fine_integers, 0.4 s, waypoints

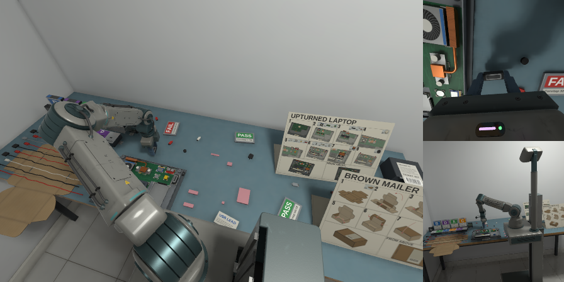R 397 -451 37, 1 -1 -100, 23 -97 1, 45. Base. Head -74 49. Camera -56 74 815, 18 -64 -75, -96 -27 0
39713,-45052,3746,31128,3692,88,4516,0,0,0,-12987,8505

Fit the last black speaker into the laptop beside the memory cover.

47464,-33213,6460,31343,1425,6,4062,-1,-1,5,-12979,8504
